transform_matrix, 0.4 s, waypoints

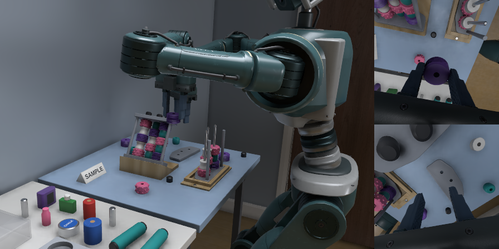R 424 -126 157, -1 1 -100, 84 -54 -1, 42. L 360 101 233, 1 1 -100, -100 9 -1, 41. Base. Camera -58 1092 510, 34 -90 -28, -93 -36 4
right matrix: 0.539 0.842 -0.010 0.424 0.842 -0.539 0.007 -0.126 0.000 -0.012 -1.000 0.157; gripper: 0.042
left matrix: -0.089 -0.996 0.014 0.360 -0.996 0.089 0.011 0.101 -0.012 -0.013 -1.000 0.233; gripper: 0.041
base: 0.000 0.000 0.000

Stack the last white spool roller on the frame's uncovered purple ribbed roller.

right matrix: 0.834 0.552 0.000 0.551 0.552 -0.834 0.007 -0.143 0.004 -0.006 -1.000 0.053
left matrix: -0.080 -0.997 0.016 0.319 -0.997 0.080 0.006 0.024 -0.007 -0.016 -1.000 0.208; gripper: 0.027
